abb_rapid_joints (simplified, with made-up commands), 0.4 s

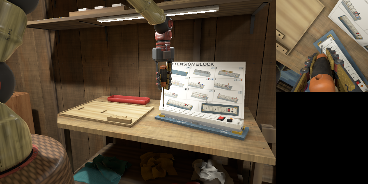R joints 4 23 23 72 0 62 118, 697 -49 966, 1 -1 -100, 85 -53 1, 27. Torso joints 140. Base. Camera -48 -530 1130, 74 64 -21, 65 -76 -2
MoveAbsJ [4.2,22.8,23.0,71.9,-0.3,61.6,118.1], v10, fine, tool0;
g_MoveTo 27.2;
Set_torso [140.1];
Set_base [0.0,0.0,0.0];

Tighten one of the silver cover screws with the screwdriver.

MoveAbsJ [4.1,23.0,22.9,71.8,-0.4,61.7,65.1], v10, fine, tool0;
g_MoveTo 0.0;
